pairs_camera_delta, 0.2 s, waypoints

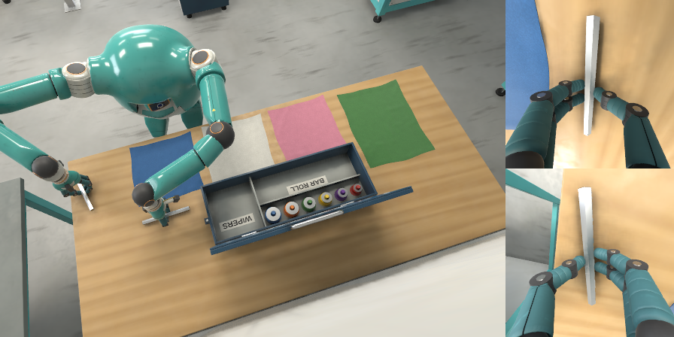R -659 85 1241, 1 38 92, 83 -52 20, 12, tips 0 -15 145, 12 14 146, -12 14 146. L -325 174 1197, 3 40 92, 31 87 -39, 11, tips 0 13 145, 12 -14 146, -12 -14 146. Base. Camera 1180, -2 -39 -92

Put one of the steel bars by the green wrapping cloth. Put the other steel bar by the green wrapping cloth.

R: position x=+0 y=+0 z=+0 rotation rx=+0.2 ry=+0.0 rz=+0.0 grip=-12 thumb thumb_x=+0 thumb_y=+18 thumb_z=-8 index index_x=+0 index_y=-16 index_z=-6 middle middle_x=+0 middle_y=-14 middle_z=-6 | L: position x=+0 y=+0 z=+1 rotation rx=+0.1 ry=+0.0 rz=+0.0 grip=-11 thumb thumb_x=+0 thumb_y=-18 thumb_z=-8 index index_x=+0 index_y=+15 index_z=-6 middle middle_x=+0 middle_y=+13 middle_z=-5 | base forward=+0 left=+0 turn_left=+0.0
